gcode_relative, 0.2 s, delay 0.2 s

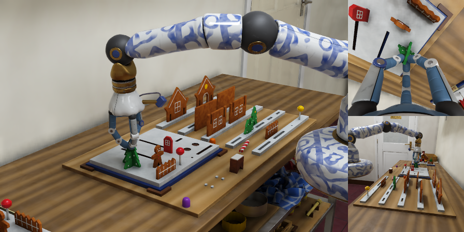R 658 115 882, -5 -7 -100, 39 92 -8, 6, tips 0 -12 147, 8 6 145, -9 6 146. Camera 314 1274 1397, 18 -92 -34, -98 -20 1

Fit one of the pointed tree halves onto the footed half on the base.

G91 G1 X0.0 Y0.0 Z0.0 A0.0 B0.0 C0.0 S8.1
M100 (thumb) 0.0 -9.6 3.7
M100 (index) 7.6 6.3 4.1
M100 (middle) -6.2 6.1 3.0
